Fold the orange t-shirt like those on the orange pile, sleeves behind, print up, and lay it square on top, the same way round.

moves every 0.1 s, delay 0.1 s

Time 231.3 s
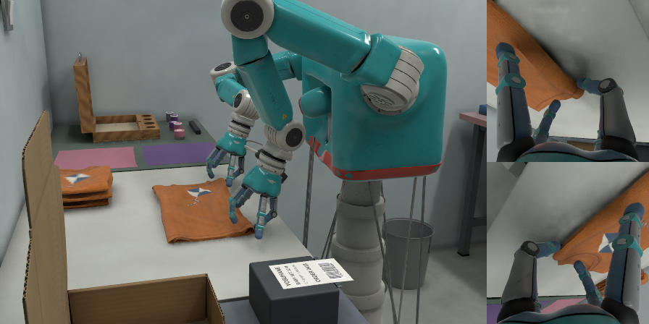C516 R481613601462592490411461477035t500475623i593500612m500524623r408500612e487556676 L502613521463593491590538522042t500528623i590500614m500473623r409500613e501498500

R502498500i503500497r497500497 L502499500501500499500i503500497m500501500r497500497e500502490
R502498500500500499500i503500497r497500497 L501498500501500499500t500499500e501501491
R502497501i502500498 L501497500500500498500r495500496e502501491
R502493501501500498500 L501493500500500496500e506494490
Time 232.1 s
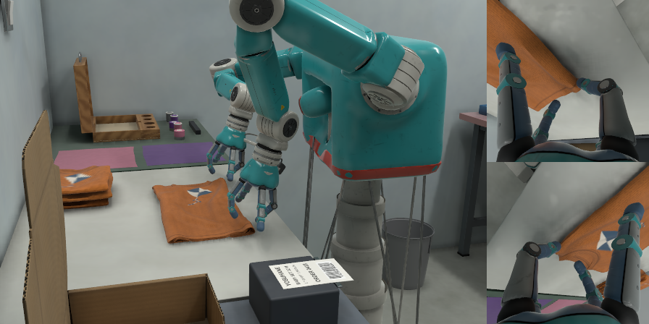C516 R482609601468594492409467477033t500477624i592500612m500523623r407500611e486552676 L502609521471596492593530523040t500527623i590500614m500473623r405500609e505494491

R499483500502500494500i502500498 L499483499502500491500e515483491
R498485500502500495500i502500498 L497484500502500494500e513488490
R495485498501500495500 L495485500501500496500e511493487
R491485497501500495500 L491486498500500497500e510497485
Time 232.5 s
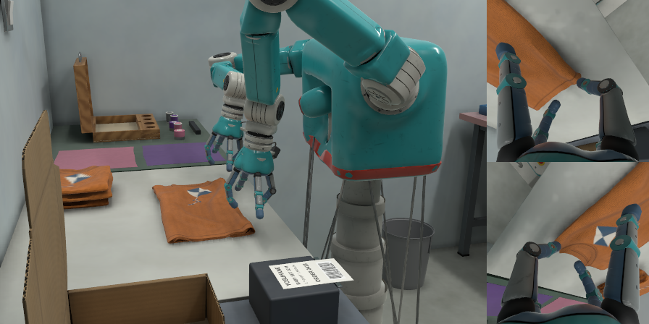C516 R482602601477597495406477476033t500477624i591500613m500523623r407500611e484547675 L502601521485599497596515524040t500527623i590500614m500474623r404500609e512486486

R487486496501500495500i504500497 L488486497501500497500e509499483
R483487495501500495500 L484486496501500498500e508503481
R481489494502500496500 L482488495500500498500e505508480
R479490494502500496500i503500497 L480491494500500497500e503512481
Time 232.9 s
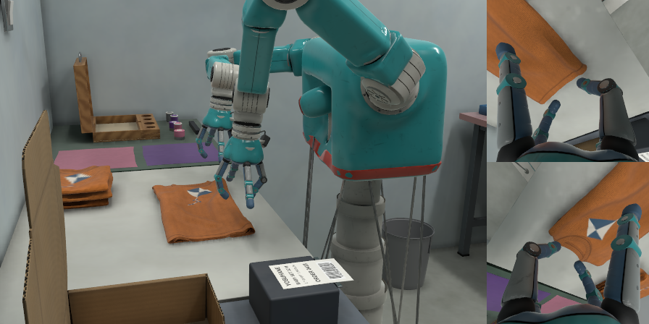C516 R476596600485599496404485476033t500477624i592500613m500523623r407500611e483543674 L496596520489599498596511524040t500527623i590500614m500474623r404500609e516486478

R478491494501500496500i503500497 L478492494501500497500e501513484
R478494494501500497500i503500497 L479493495e499511490
R479495494501500497500 L480494495500500499500
R481497495501500497500i503500497 L482496496500500498500
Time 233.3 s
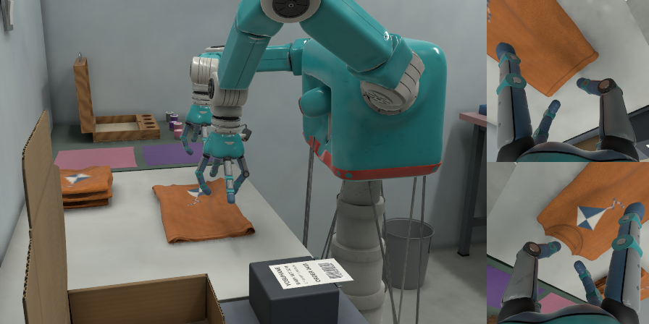C516 R467593597492600498403491476033t500477624i593500612m500523623r407500611e482540670 L487593518493600499597507524040t500527623i590500614m500474623r404500609e517490472

R484498495i503500497 L485498496
R491498497500500499500 L491498498
hold
hold
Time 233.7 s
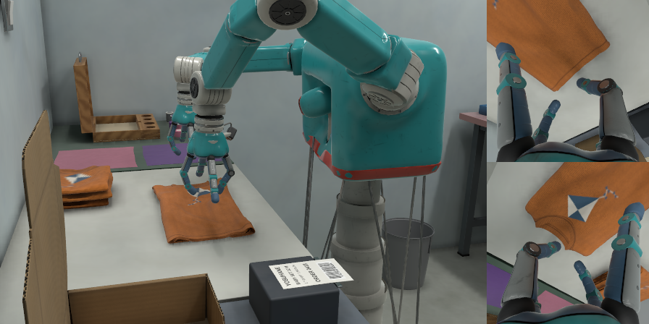C516 R460592595495600499403495476033t500477624i593500612m500523623r407500611e481540666 L480592516495600499597505524040t500527623i590500614m500474623r404500609e516493471

R501499500
R500499500 L501500500t500497500i506500494m500503500
R497501500500499500500 L501502500t500494498i506500495m500508497r501500500
R494504501500497500500 L501505500500500499500t500498500i506500495m500502500r500500499
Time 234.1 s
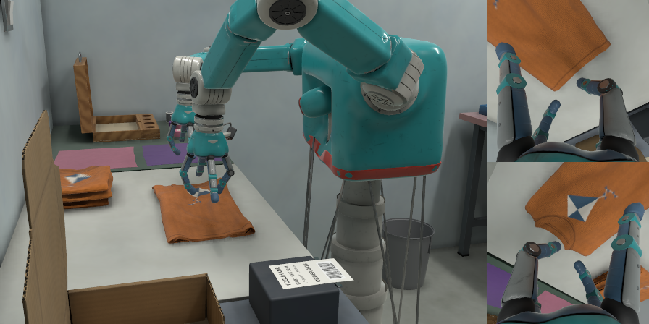C516 R460592595495600499403495476033t500477624i592500612m500523623r407500611e481540666 L480592517495600499597505524039t500526623i590500614m500474623r404500609e516493471

R491506501501495500500 L500508500t500494498i504500497m500509497r501500500
R490507501501495500500 L500509500t500502501i503500497m500498501r498500498
R489509501500495499500 L501510499500500499500t500501501m500498501r498500498
R489511502500494499500 L501511500r496500496
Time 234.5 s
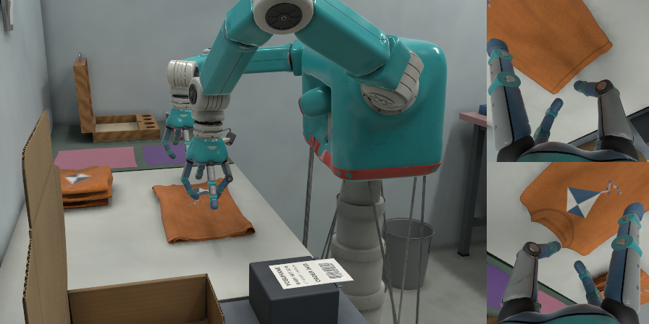C516 R456595596496600499405496470033t500477624i592500612m500523623r407500611e481541665 L480596516496600499597504524027t500521622i595500610m500481621r408500612e514495472

R490512501500493499500 L501512500501500499500
R490512501500493499500 L501513500
R491512501501494500500 L500513500500500499500
R492512501501495500500 L500512500500500499500
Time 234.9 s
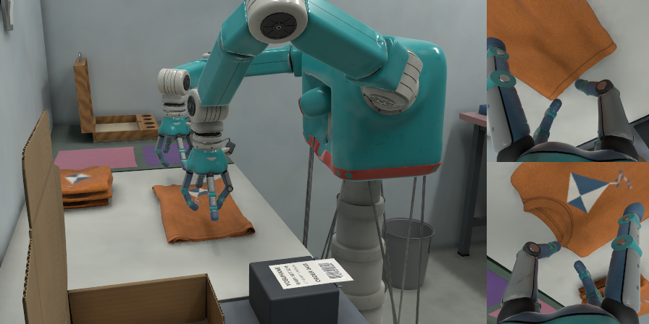C516 R451601596498600499408498461033t500477624i592500612m500523623r407500611e481544663 L480601516498600500597502524034t500524623i596500608m500477623r408500612e511499472

R494512500500496499500 L501510500
R495511500500497499500 L501510499500500499500
R496510501500497500500 L500508500e497511496
R497508500500497500500 L500506500e498511495
